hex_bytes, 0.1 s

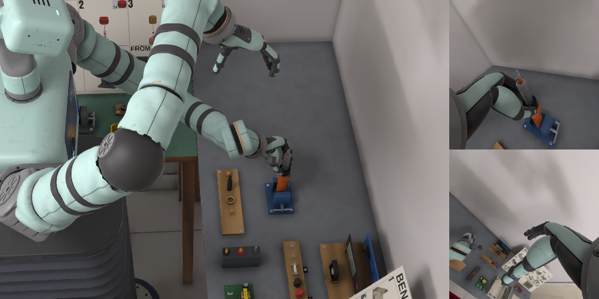R 76 922 880, 0 100 0, 100 0 8, 81, tips 13 -10 103, 18 89 104, 3 90 105. L 210 1417 1026, 38 90 -22, -52 1 -86, 21, tips 13 -20 105, 18 -54 106, 3 -53 106. Base. Camera 1561, 4 80 60, 100 -4 0

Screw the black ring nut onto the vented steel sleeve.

8008008008008008000008008008008008008008008008007FD80180C7DC802849EBE800800800800800800800800800800800800
